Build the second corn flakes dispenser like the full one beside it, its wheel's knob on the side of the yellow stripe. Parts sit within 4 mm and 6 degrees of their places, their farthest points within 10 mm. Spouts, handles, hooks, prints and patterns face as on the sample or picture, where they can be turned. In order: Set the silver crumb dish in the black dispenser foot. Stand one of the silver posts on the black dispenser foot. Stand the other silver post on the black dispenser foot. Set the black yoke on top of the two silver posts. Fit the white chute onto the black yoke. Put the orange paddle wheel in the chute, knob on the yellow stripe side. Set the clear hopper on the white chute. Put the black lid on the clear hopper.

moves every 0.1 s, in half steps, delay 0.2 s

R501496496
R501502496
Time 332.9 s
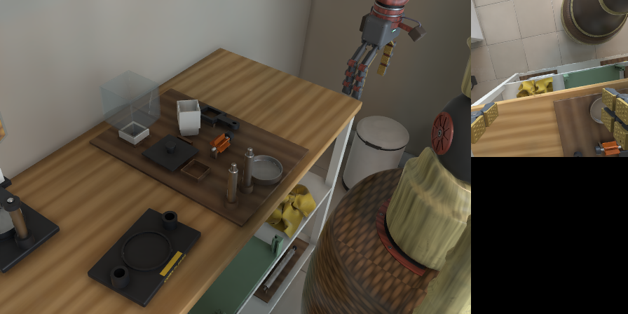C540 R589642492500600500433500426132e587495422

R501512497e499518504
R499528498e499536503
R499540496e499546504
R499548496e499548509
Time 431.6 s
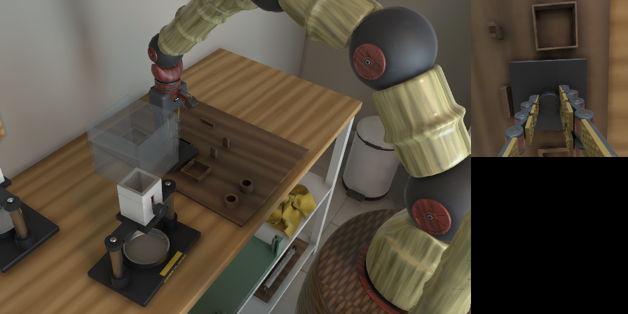C540 R468698496500600500441500419028e522561435

hold
R502484499
R504468499
R503452497
R504442492
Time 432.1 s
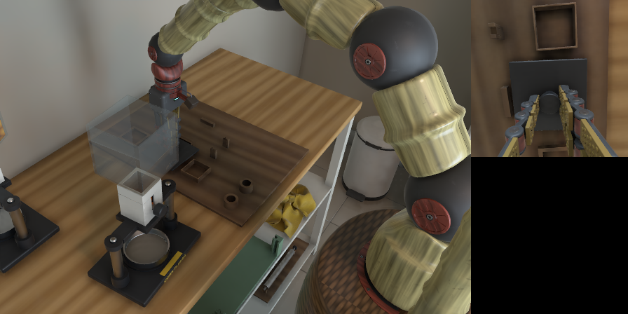C540 R468695496500600500441500419028e523559435

R510432484
R514422472500498500500
R523416456
R529412446499498498500
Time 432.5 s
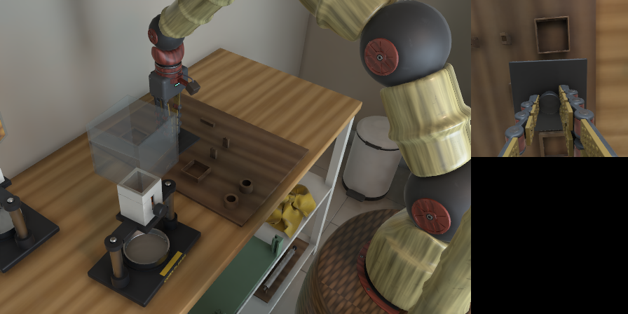C540 R470679492499600500442500419028e527549429

R530414439
R530414437497496499500
R528414438
R524412439
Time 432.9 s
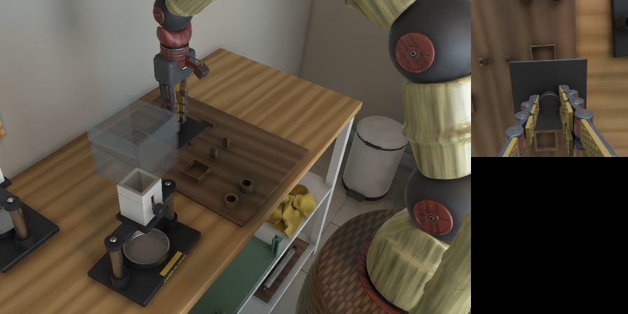C540 R475663480500600501443500418028e535533417

R522410438499498498500
R520408439499496498500
R518408439
R515408442498498501500
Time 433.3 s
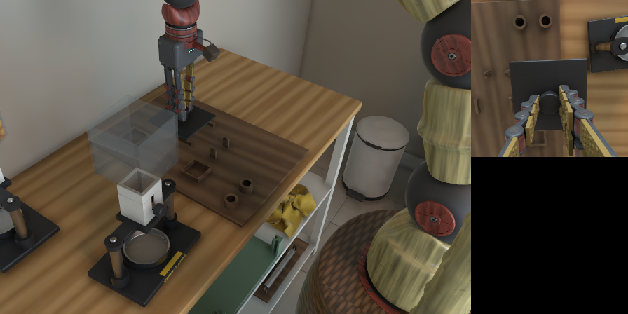C540 R480642465500600501445501416028e544520404

R513406445498498501500
R511406444497498499500
R508406442497496499500
R505406444
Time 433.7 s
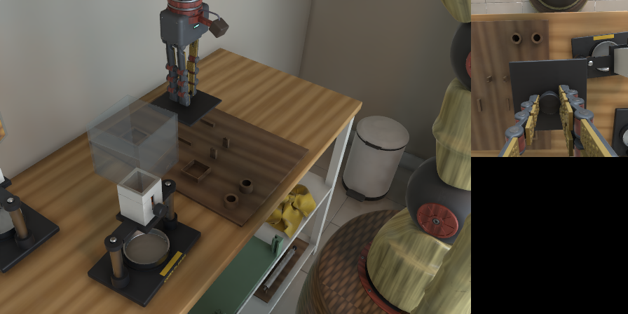C540 R482625454500600501446500416028e554511391

R499406441
R496408438497498499500
R487412435499496498500
R478416434
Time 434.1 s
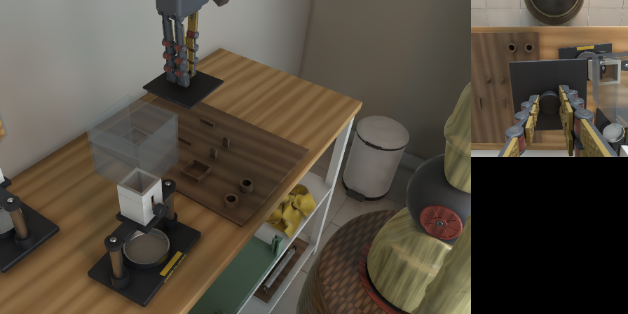C540 R482603439500600500448500414028e563505381

R467422433498496501500
R458432430
R448450427498496501500
R444476428
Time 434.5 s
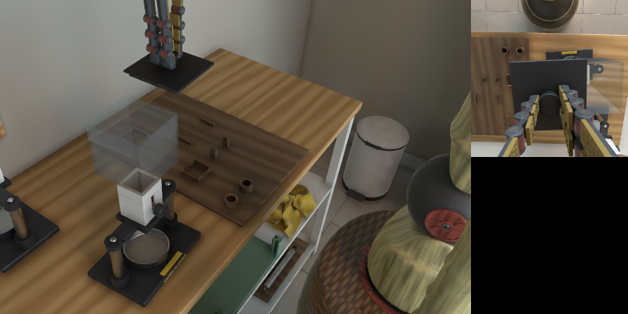C540 R475590426500600501450501413028e565503376

R456518445498498501500
R474554466
R492564488
R501554497
